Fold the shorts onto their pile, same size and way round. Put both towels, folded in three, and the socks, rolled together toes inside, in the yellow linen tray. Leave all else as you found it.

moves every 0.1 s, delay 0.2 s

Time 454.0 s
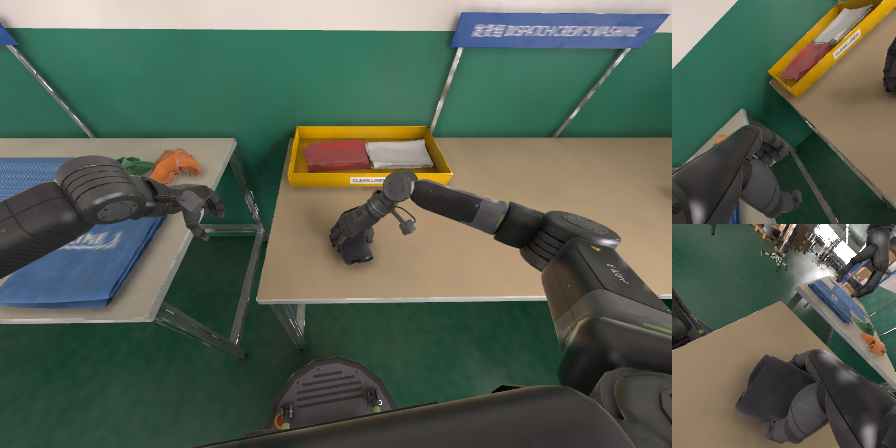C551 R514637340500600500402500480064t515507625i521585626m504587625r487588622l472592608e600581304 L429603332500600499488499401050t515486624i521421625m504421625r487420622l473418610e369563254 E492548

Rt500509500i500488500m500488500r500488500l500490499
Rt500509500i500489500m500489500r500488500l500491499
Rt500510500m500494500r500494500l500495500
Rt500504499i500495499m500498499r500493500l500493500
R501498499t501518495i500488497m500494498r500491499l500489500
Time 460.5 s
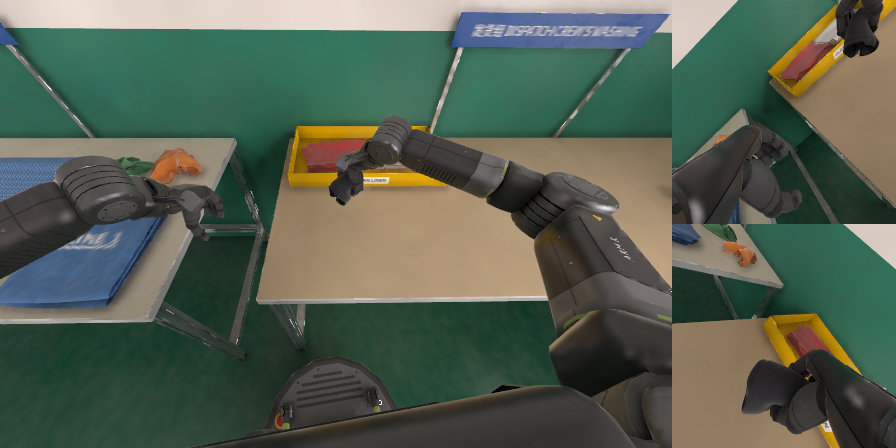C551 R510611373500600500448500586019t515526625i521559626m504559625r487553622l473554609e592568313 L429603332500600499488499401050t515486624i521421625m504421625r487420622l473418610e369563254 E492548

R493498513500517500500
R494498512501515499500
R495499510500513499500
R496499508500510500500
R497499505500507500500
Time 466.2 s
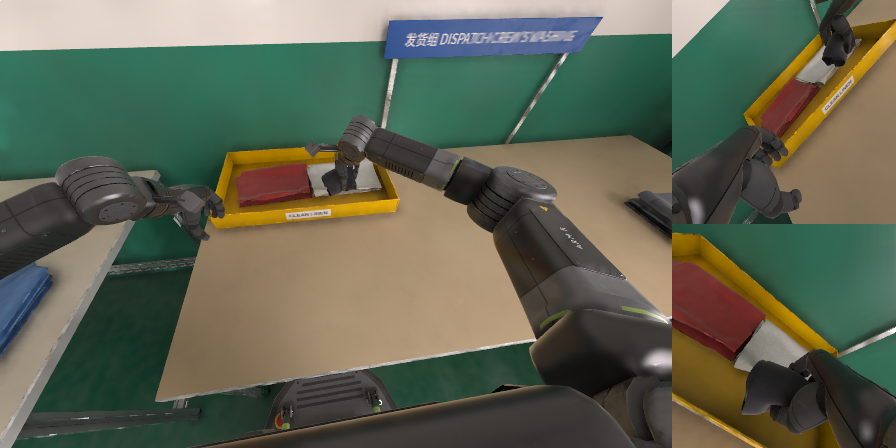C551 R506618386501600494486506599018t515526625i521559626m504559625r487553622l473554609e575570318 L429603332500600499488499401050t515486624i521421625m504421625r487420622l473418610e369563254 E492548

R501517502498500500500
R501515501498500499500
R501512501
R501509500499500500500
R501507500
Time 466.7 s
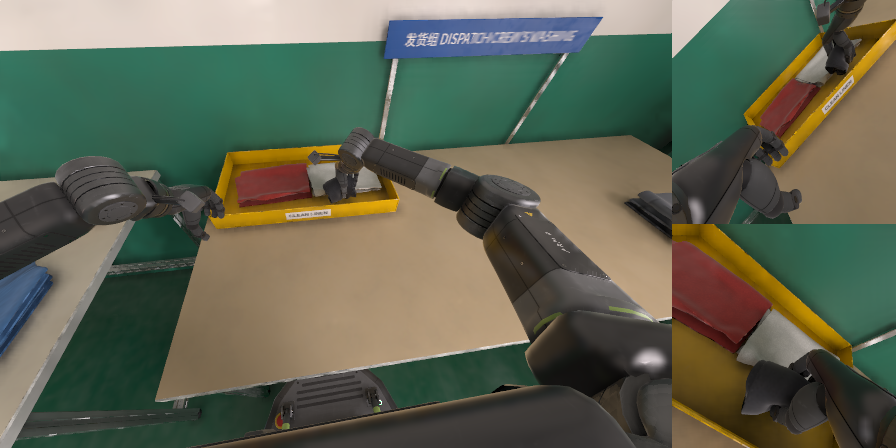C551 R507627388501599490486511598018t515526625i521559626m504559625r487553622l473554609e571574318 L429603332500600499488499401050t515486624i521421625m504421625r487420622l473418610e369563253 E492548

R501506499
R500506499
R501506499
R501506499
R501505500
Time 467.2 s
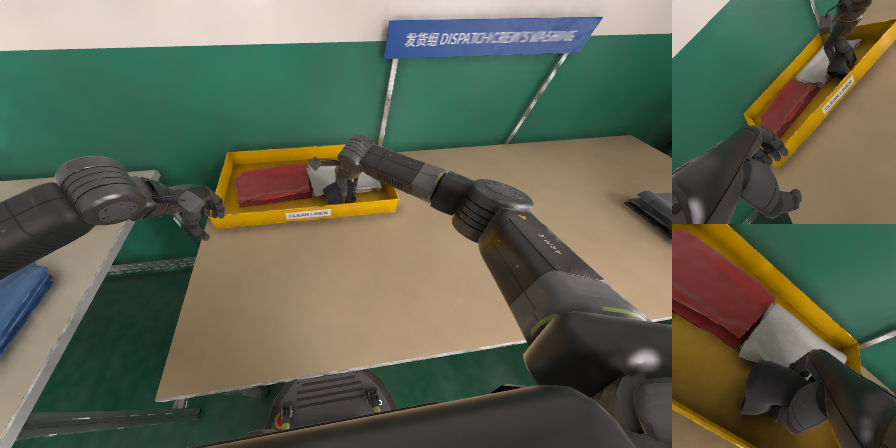C551 R507632388502599488486512598018t515526625i521559626m504559625r487553622l473554609e570576318 L429603332500600499488499401050t515486624i521421625m504421625r487420622l473418610e369563253 E492548

R501504500
R501502499
hold
R501500499
hold
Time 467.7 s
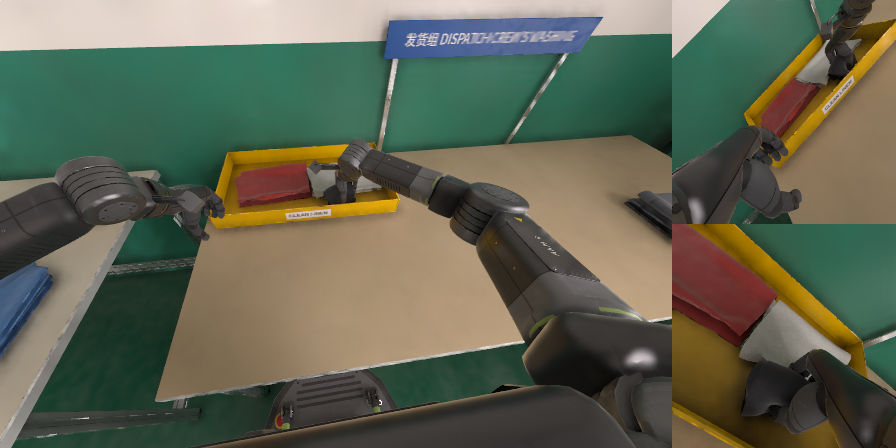C551 R507635388502599488486512598018t515526625i521559626m504559625r487553622l473554609e570578317 L429603332500600499488499401050t515486624i521421625m504421625r487420622l473418610e369563254 E492548

hold
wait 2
R502499497
R502499495499500500500t500499500i500504501m499505501r500506501l498506502e502497501
R502499494t500487501i500519502m499515502r499524502l497522503
R502498495500500500500t500477500i500531500m500526501r500535501l498533500
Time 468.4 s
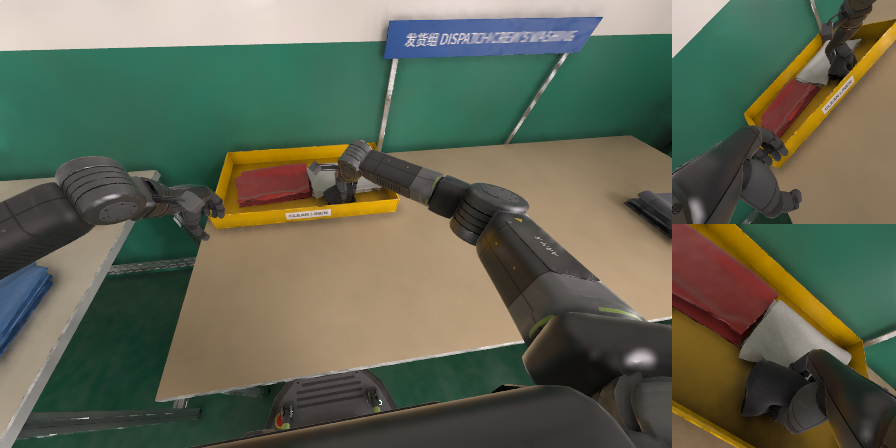C551 R507635388502599488486512598018t515526625i521559626m504559625r487553622l473554609e570578317 L429603332500600499488499401050t515486624i521421625m504421625r487420622l473418610e369563254 E492548

R502498496501500500500t501477499i500525499m500528499r501527499l501527498
R501499496502500500500i500517498l502516497
R501498497502500501500i500508498r500510498l502510497
R501497497503500501500i500504499m500504499r500507499
R501496498503500501500
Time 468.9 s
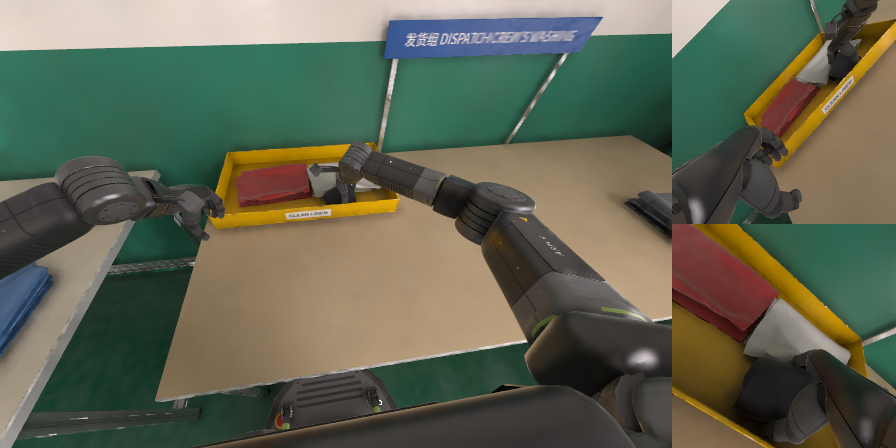C551 R507635386502599489486511598073t515502625i521590626m504590626r488587623l471589609e572577317 L429603332500600499488499401050t515486624i521421625m504421625r487420622l473418610e369563254 E492548

R500496499504500501500t499497500m500501500
R501495501505500501500
R501494501505500501500
R501494502504500500500
R500494502503500500500
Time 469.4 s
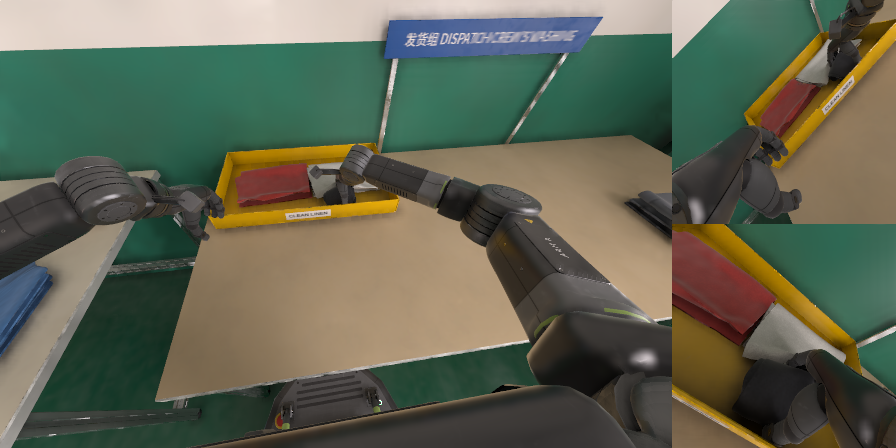C551 R507634386500600495486505599078t515500625i521594625m504594625r488594622l472595607e575578316 L429603332500600499488499401050t515486624i521421625m504421625r487420622l473418610e369563253 E492548

R500494502t500501500
R500494502
R501494503
R500494503
R501494503
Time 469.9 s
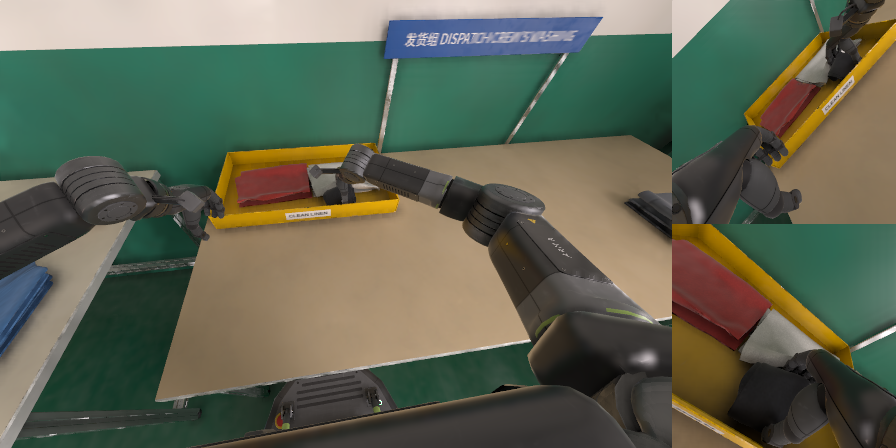C551 R507632387500600499486501599079t515500625i521594625m504594625r488594622l472595607e575577316 L429603332500600499488499401050t515486624i521421625m504421625r487420622l473418610e369563254 E492548

R501493503
R501492502
R500492501
R500494500
hold
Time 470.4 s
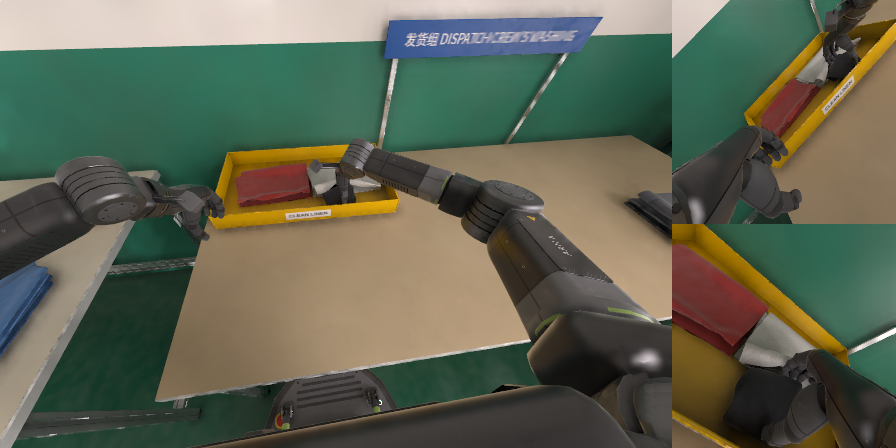C551 R507629389500600499486501599078t515500625i521594625m504594625r488594622l472595607e574576317 L429603332500600499488499401050t515486624i521421625m504421625r487420622l473418610e369563254 E492548

R501499499
hold
hold
hold
hold
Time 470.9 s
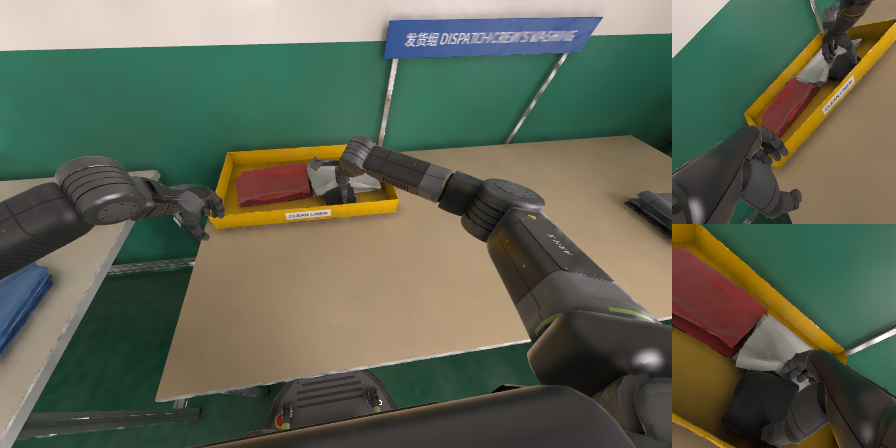C551 R507628389500600499486501599078t515500625i521594625m504594625r488594622l472595607e574575317 L429603332500600499488499401050t515486624i521421625m504421625r487420622l473418610e369563254 E492548

hold
R501493499
R502487499
R502479498
R503477498501500500500e505488502
R506476498e507487501
R510479498e509489500
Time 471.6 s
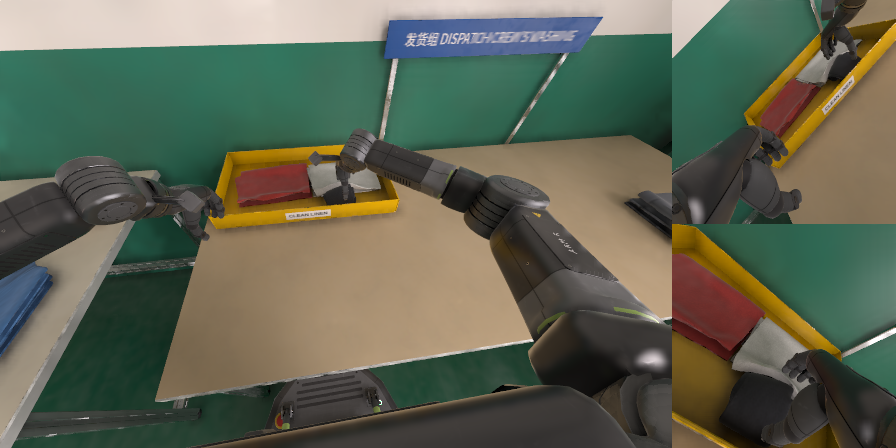C551 R507622389500600499486501599078t515500625i521594625m504594625r488594622l472595607e575574317 L429603332500600499488499401050t515486624i521421625m504421625r487420622l473418610e369563253 E492548

R515480498
R520482499
R523484499
R523488499
R519492499
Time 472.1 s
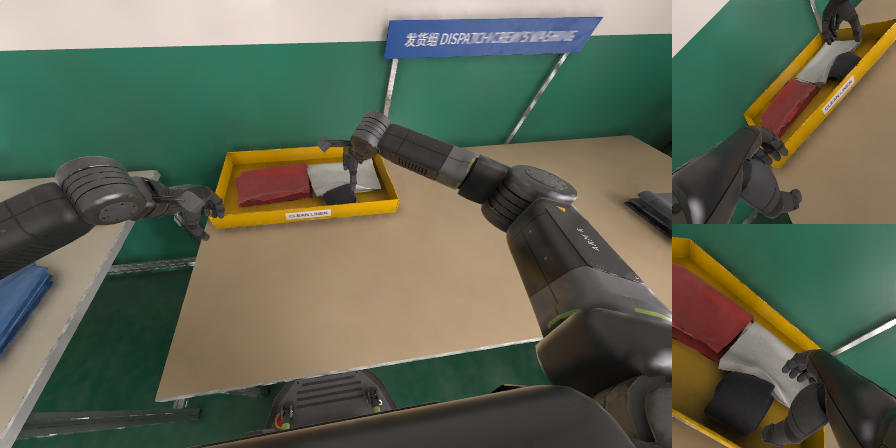C551 R514612389500600501486500599078t515500625i521594625m504594625r488594622l472595607e581568317 L429603332500600499488499401050t515486624i521421625m504421625r487420622l473418610e369563253 E492548

R514495499
R507497499
hold
hold
R499500502t500501500i500496500m500497500r500497500l500492502
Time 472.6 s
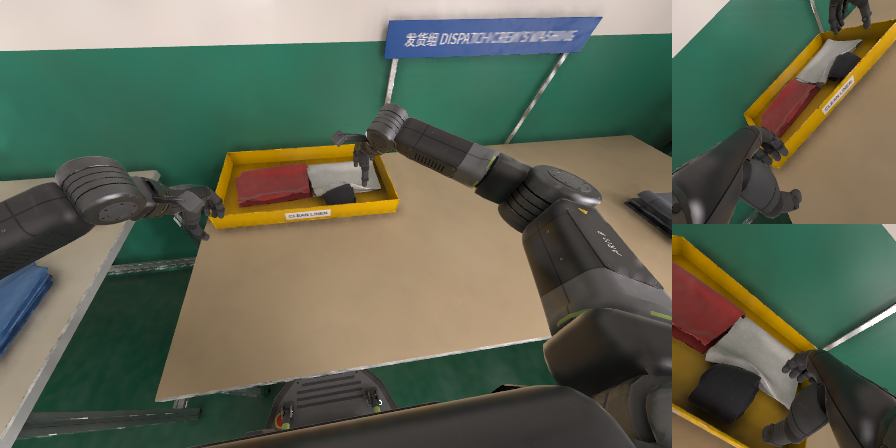C551 R521610388500600500485500599078t515500625i521594625m504594625r488594622l472595607e587567315 L429603332500600499488499401050t515486624i521421625m504421625r487420622l473418610e369563254 E492548

R497500504t500507500i500491500m500492500r500492500l500486502
R495500506t500511500i500487500m500488500r500488500l500484501
R493501508t500510500i500487500m500488500r500488500l500487500
R492502509t500510500i500488500m500488500r500488500l500488500
R492502509t500509500i500488500m500488500r500488500l500487500
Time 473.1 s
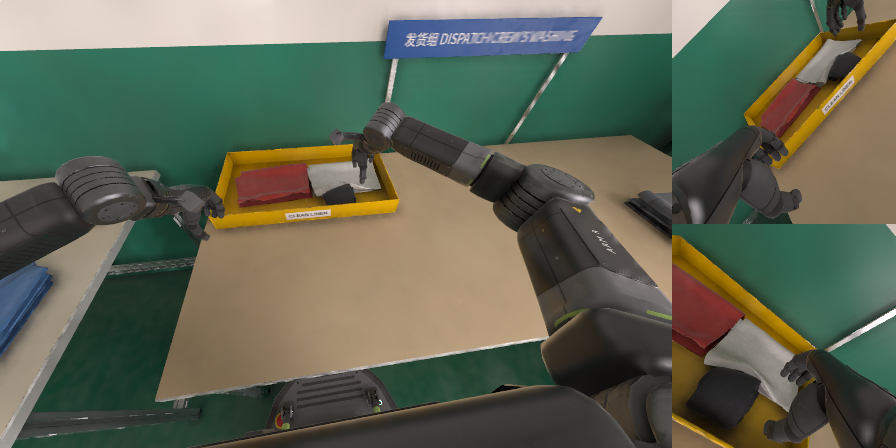C551 R519610391500600500486500599060t515508625i521583625m504584625r488584622l472579609e585567316 L429603332500600499488499401050t515486624i521421625m504421625r487420622l473418610e369563254 E492548

R492502509t500510500i500488500m500488500r500488500l500489500
R492503509500500501500t500510500i500488500m500488500r500488500l501495500
R492504508t500511500i500495500m500489500r500490500l501497500
R492504507t500512500i500495500m500495500r500495500
R493504507t500504499r500497500l500499500
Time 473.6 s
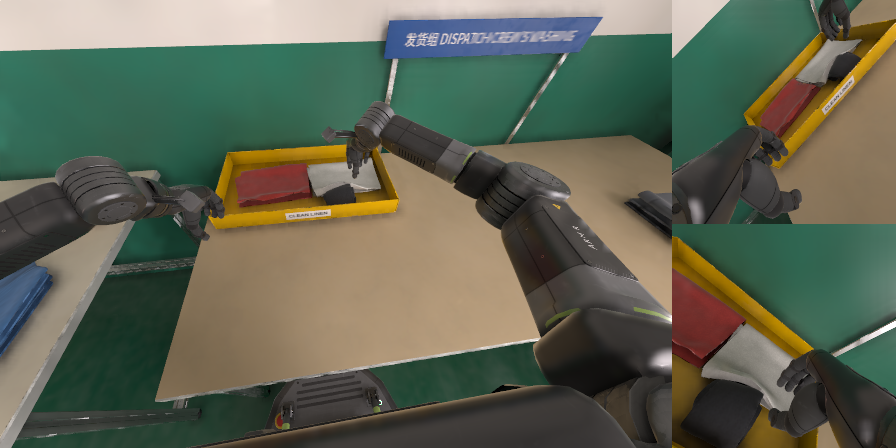C551 R515612396500600500485500599028t515522625i521564625m504566626r488566622l472564609e578567318 L429603332500600499488499401050t515486624i521421625m504421625r487420622l473418610e369563254 E492548

R493504507t501512496i499490498m500496498
R493505507t500503500i500498500m500498500
R492505507t501510498i500496499m500497499
R493506507t499496502i500503501m500501501
R493507506t499498501
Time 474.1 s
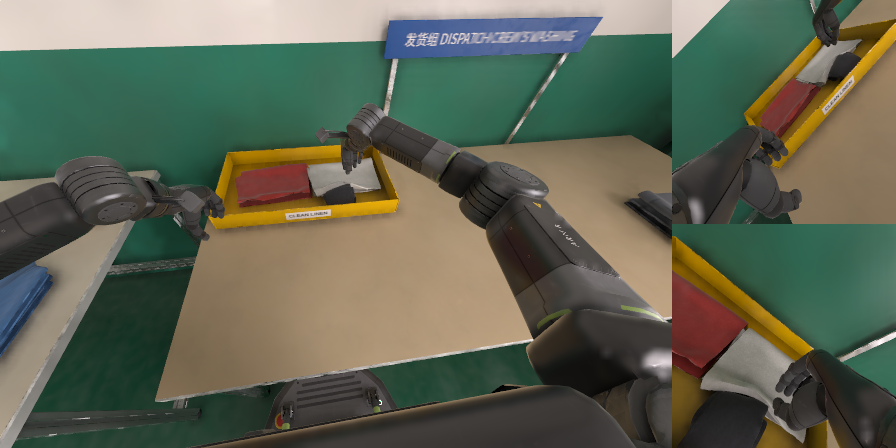C551 R510615400500600500485500599009t516535623i521558625m504560625r488561622l473563609e571568319 L429603332500600499488499401050t515486624i521421625m504421625r487420622l473418610e369563254 E492548

R494507506
R493507505
R494507505
R495507504
R497505503
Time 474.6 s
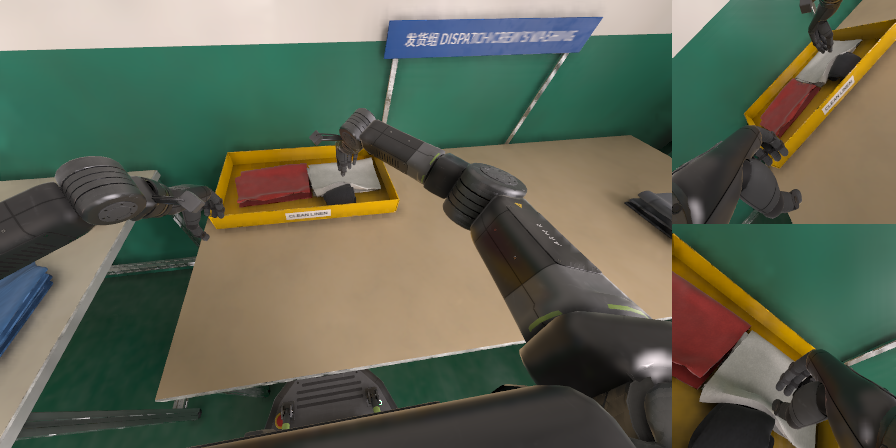C551 R507618403500600500486500599012t515533624i521560625m504560625r488561622l473563609e565570320 L429603332500600499488499401050t515486624i521421625m504421625r487420622l473418610e369563253 E492548

R498504501
R500507500500501500500
R500512499
R501514499e497503499
R501513498
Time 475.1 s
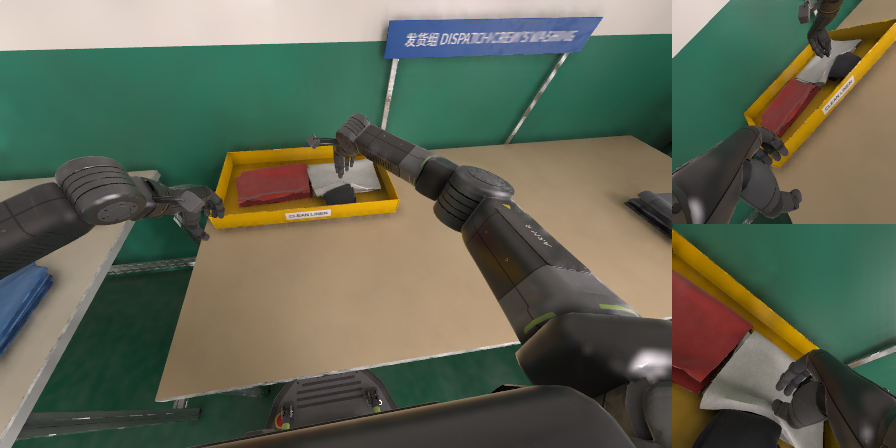C551 R505622405500600500486500599012t515533625i521560625m504560625r488561622l473563609e561571320 L429603332500600499488499401050t515486624i521421625m504421625r487420622l473418610e369563253 E492548

R502510497
R502510495
R502509495
R502508494
R502507492
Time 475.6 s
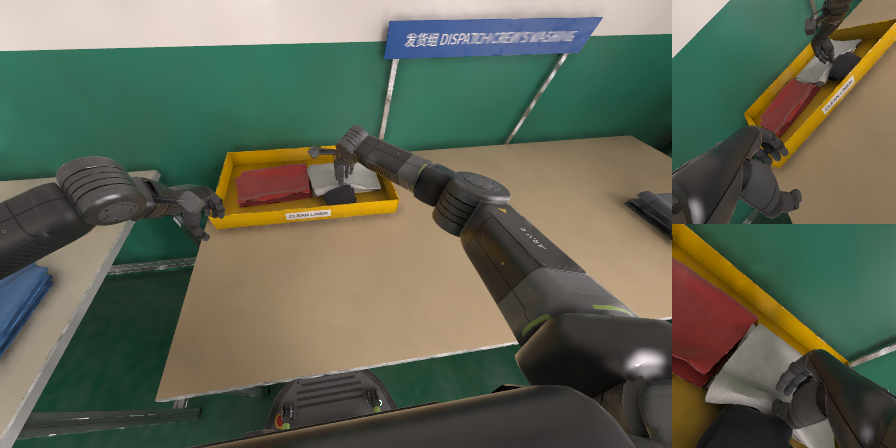C551 R505629404500600500486500599012t515533624i521560625m504560625r488561622l473563609e560573320 L429603332500600499488499401050t515486624i521421625m504421625r487420622l473418610e369563253 E492548

R502505492
R502503492
R502502491
R502501490
R503501490
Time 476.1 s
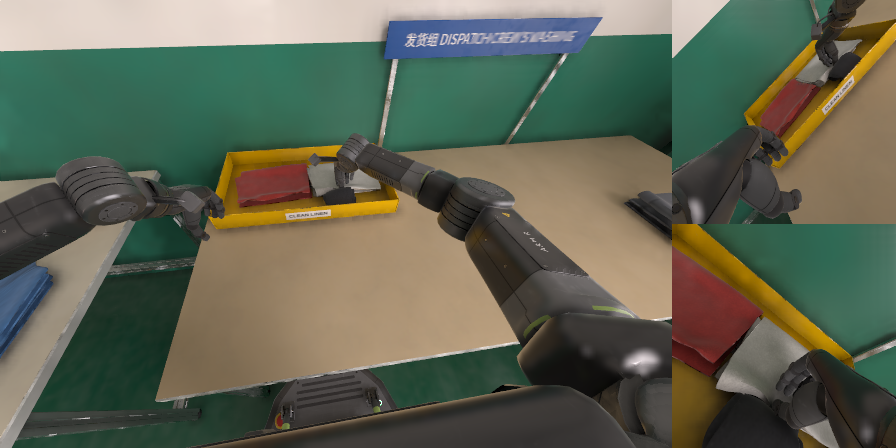C551 R505633400500600500486500599012t515533624i521560625m504560625r488561622l473563609e563576319 L429603332500600499488499401050t515486624i521421625m504421625r487420622l473418610e369563254 E492548

R502500491
R502499491t501500500
R502499492t501499500
R502499493
R501499495
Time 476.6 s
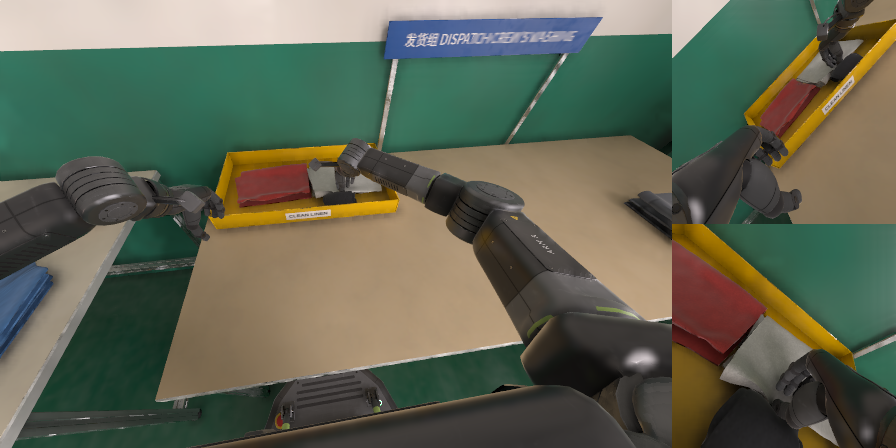C551 R506633396500600500486500599011t515534624i521560625m504560625r488561622l473563609e568577318 L429603332500600499488499401050t515486624i521421625m504421625r487420622l473418610e369563254 E492548

hold
Rt500499500
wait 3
R501494500t500497501i500502500m500502500r500501500l500502500
R501489500t500490500i500508500m500507500r500507500l500507500
R501482501500499500500t500483500i500513500m500513500r500512500l500513500
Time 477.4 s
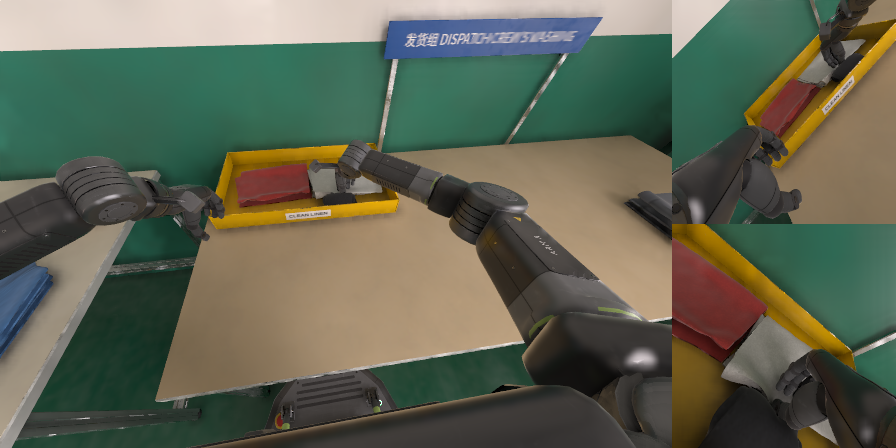C551 R506633395500600500486500599011t515534624i521560625m504560625r488561622l473563609e569577318 L429603332500600499488499401050t515486624i521421625m504421625r487420622l473418610e369563254 E492548

R502477500t500487500i500512500m500512500r500512500
R504474499t500494500l500507500
R506475498e508487502
R508476498e509486502
R509477497
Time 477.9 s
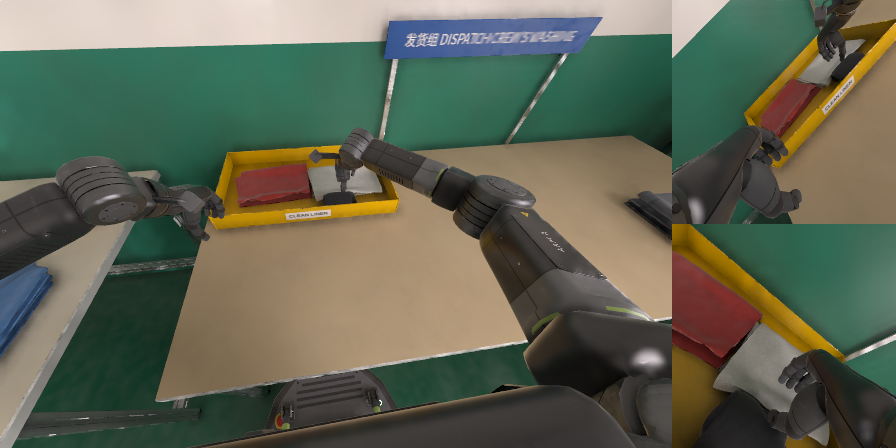C551 R507625395500600500485500599040t515519624i521573625m504574625r488574622l473576609e571574318 L429603332500600499488499401050t515486624i521421625m504421625r487420622l473418610e369563253 E492548

R511478496
R512479495
R513481494
R512484494
R510488495
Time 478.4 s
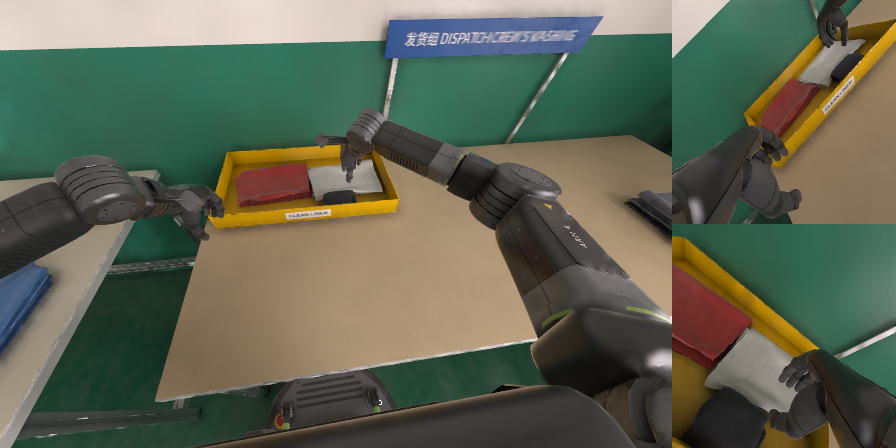C551 R511614393500600500485500599040t515519624i521574625m504575625r488575622l472576609e576568318 L429603332500600499488499401050t515486624i521421625m504421625r487420622l473418610e369563253 E492548

R507491496
hold
hold
hold
R504496494t500498500i500502500m500502500r500502500l500503500 L501498498t500503500i500497500m500497500r500497500l500497500
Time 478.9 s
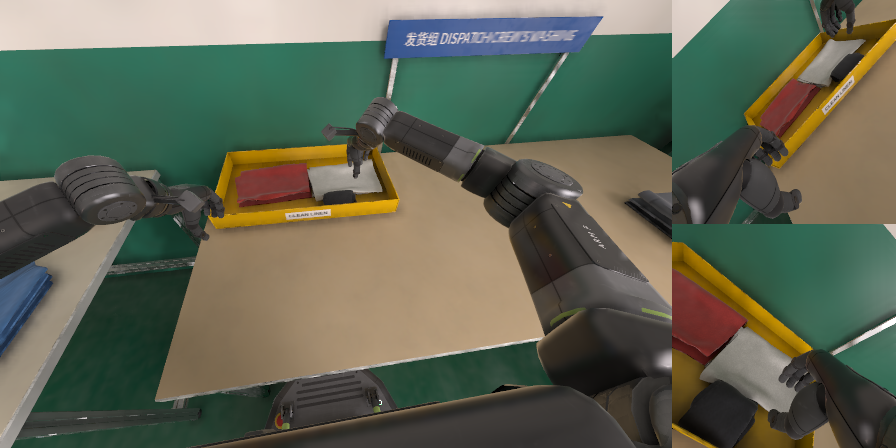C551 R515608392500600500485500599040t515519624i521574625m504575625r488575622l472576609e581566317 L429603332500600499488499401050t515486624i521421625m504421625r487420622l473418610e369563254 E492548

R508493488501499500500t500492500i500508500m500508500r500508500l500506500 L500497497t500508500i500491500m500492500r500491500l500492499
R513489480501498500500t500487500i500513500m500513500r500513500l500513500 L500495495t500514500i500486500m500486500r500486500l500489498
R515488475500497500500t500483500i500517500m500516500r500515500l500514498 L500494494t500517500i500483500m500483500r500485500l500488496
R517487472500497500500t500482500i500515500m500517500r500517500l500513496 L500494494t500516499i500486500m500482500r500484500l500487494
R517488472500497500500t500484500i500514500m500518500r500515499l501510496e526493488 L499495494t500513499i500490500m500487500r501490500l500490495
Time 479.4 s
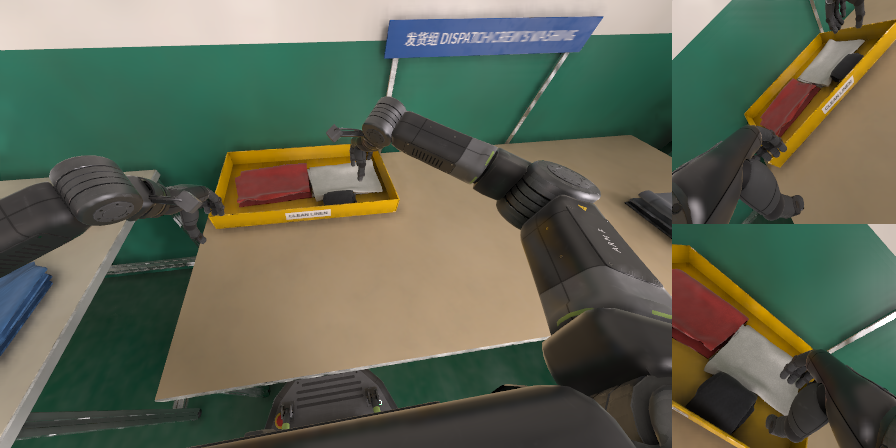C551 R519605386500600501484499599059t515510625i521584626m504585626r488585622l472587610e586565316 L429602331500600500488499401071t515496625i521410625m504410625r487409622l472408608e369562253 E492548

R518489473t500486498i500510499m500514499r500514499l499514494 L499495494t500508499r500493500
R518490473499497500500i500506499 L499495494i500496499r500496500
R519493473499497500500t500496499i500505499m500503500r500505500 L499495494m500499500
R520493473500496500500 L499495494
R520493472500496500500 L499495494
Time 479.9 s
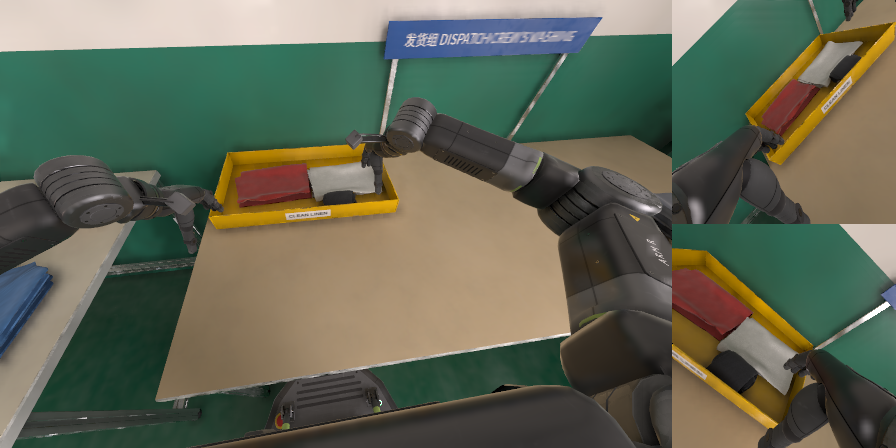C551 R526601374500600501479499598096t515489623i521602625m504606625r487605621l472602603e599563309 L428601329500600500488500401096t515512623i521396625m504394625r487395622l472396602e368561251 E492548

R519494472499496500500 L498495495
R520495473499497500500 L498495495
R520495474499497500500 L498495495
R519496476500497500500 L498495495
R516497479500497500500 L498496495
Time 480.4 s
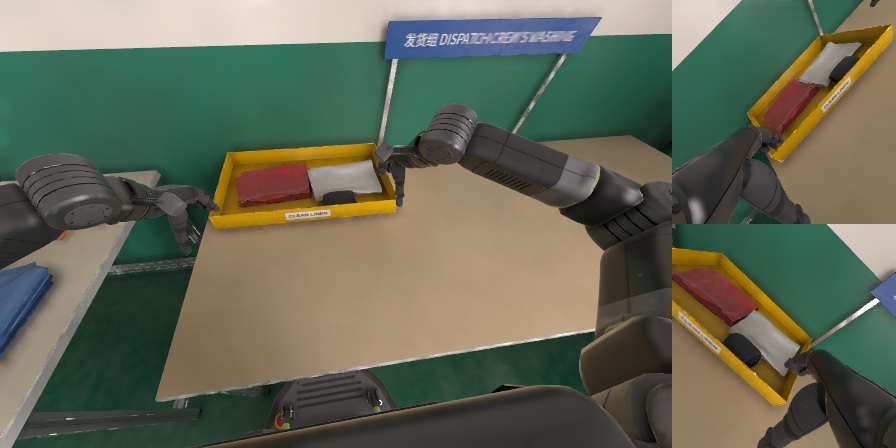C551 R537598359500600501473499596096t515488623i521606624m504607626r487607621l472604602e612562300 L427598326500600499488499401096t515512623i521394624m504394625r487393622l472396602e367560249 E492548

R513498484 L499497496
R509498489 L499498498
R505499494499499500500
hold
L500499499
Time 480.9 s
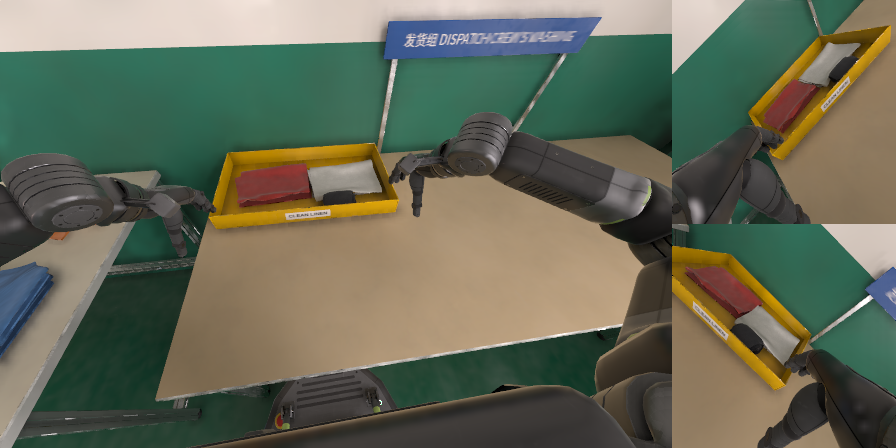C551 R544597351500600501470499595096t515488623i521606624m504607626r487607621l472604602e620561291 L426597325500600500488500401096t515512623i521394624m504394625r487393622l472396602e366560247 E492548

hold
hold
hold
hold
hold
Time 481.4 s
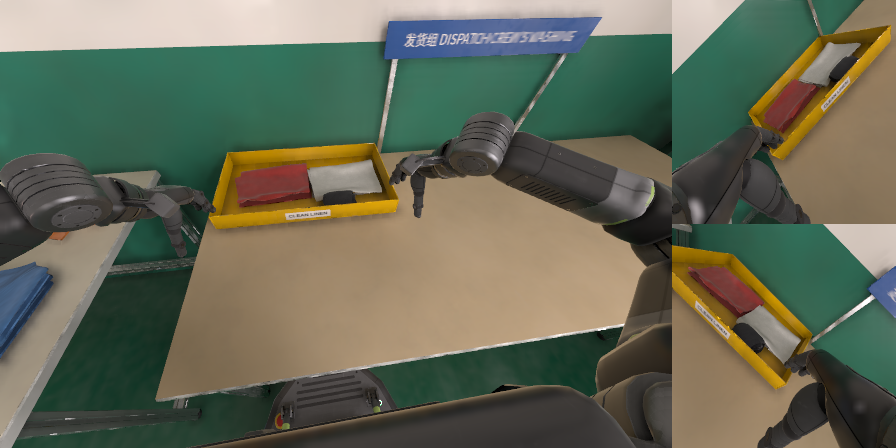C551 R544597351500600500469500595096t515488623i521606624m504607626r487607621l472604602e621561290 L426597325500600499488499401096t515512623i521394624m504394625r487393622l472396602e366560247 E492548

hold
hold
hold
hold
